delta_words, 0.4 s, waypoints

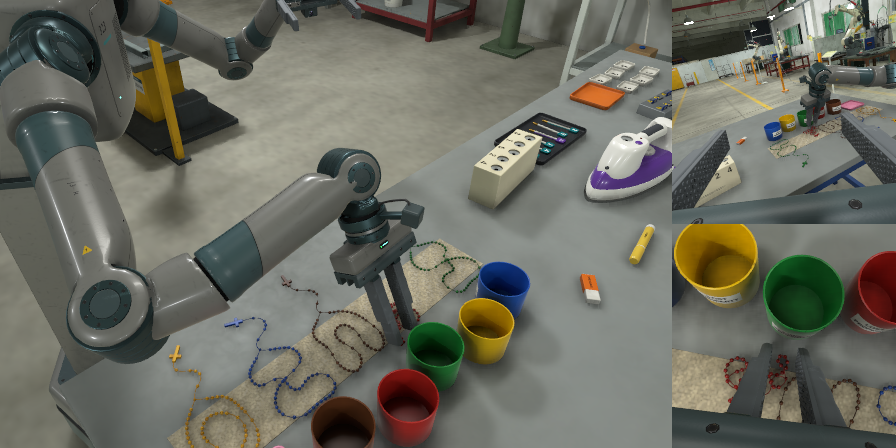R 95 628 517, 32 90 -30, -68 0 -73, 28. L -24 357 1139, 32 7 -94, -95 7 -31, 128. Camera 660, 0 63 78, 100 1 0

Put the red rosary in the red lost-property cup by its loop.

R right 1 down 22 L right 0 tipaway 0
